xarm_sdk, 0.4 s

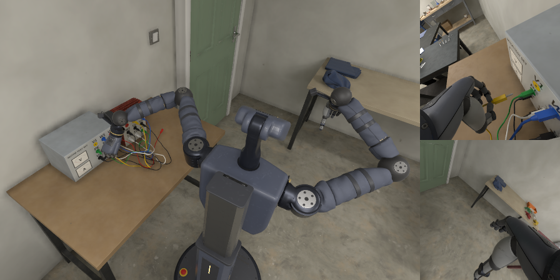R 506 -186 397, 0 0 -100, 100 0 0, 96, tips 15 -12 123, 21 106 124, 4 106 125, -13 107 122, -28 104 102. L -10 673 135, 18 19 -96, 98 8 20, 0, tips 17 -38 107, 20 -52 108, 7 -45 62, -10 -43 56, -22 -42 51. Base. Camera -583 -149 1107, 66 32 -68, 49 -87 7
right.set_servo_cartesian([505.7, -185.9, 396.8, -179.9, 0.0, 90.0])
right.set_gripper_position(850)
right.move_thumb(14.9, -12.1, 123.1)
right.move_index(21.1, 105.7, 124.2)
right.move_middle(3.9, 106.3, 125.3)
right.move_ring(-12.5, 106.7, 121.6)
right.move_little(-28.1, 104.4, 102.2)
left.set_servo_cartesian([-9.7, 672.6, 135.1, 168.1, -9.8, 97.0])
left.set_gripper_position(0)
left.move_thumb(17.2, -37.7, 106.8)
left.move_index(20.0, -51.9, 108.3)
left.move_middle(6.6, -45.4, 62.2)
left.move_ring(-10.4, -43.1, 56.1)
left.move_little(-21.7, -42.4, 50.9)
base.move(0.0, 0.0, 0.0)

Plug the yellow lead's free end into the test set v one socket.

right.set_servo_cartesian([505.6, -185.9, 396.8, -179.9, 0.0, 90.0])
right.move_thumb(14.9, -12.0, 123.1)
left.set_servo_cartesian([-8.9, 701.5, 136.4, 168.3, -8.1, 95.3])
left.move_thumb(19.3, -49.6, 100.5)
left.move_index(21.0, -41.0, 101.0)
left.move_middle(6.6, -45.4, 62.3)
left.move_ring(-10.5, -43.2, 56.0)
left.move_little(-21.6, -41.9, 50.3)
